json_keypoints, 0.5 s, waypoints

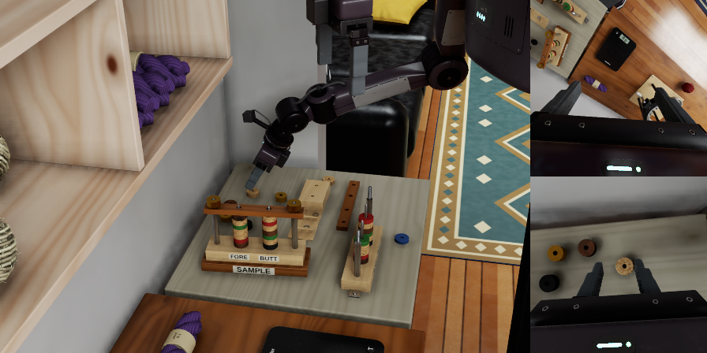R 466 -456 53, 41 -25 -87, -53 -85 -1, 46. L 504 174 586, 0 0 -100, 0 100 0, 110. Base. Camera 902 1121 1014, -25 -83 -50, -95 31 -4
{"right": {"points": [416.3, -425.4, 157.6, 483.5, -427.9, 52.8, 448.4, -483.9, 52.4]}, "left": {"points": [503.8, 173.6, 706.4, 503.8, 238.7, 586.5, 503.7, 108.7, 586.4]}, "base": [0.0, 0.0, 0.000]}

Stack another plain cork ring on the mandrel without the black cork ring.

{"right": {"points": [414.6, -434.7, 155.2, 482.9, -438.2, 51.2, 447.7, -494.3, 51.0]}, "left": {"points": [504.2, 174.2, 706.1, 504.2, 239.2, 586.1, 504.1, 109.2, 586.0]}, "base": [0.1, 0.0, 0.000]}
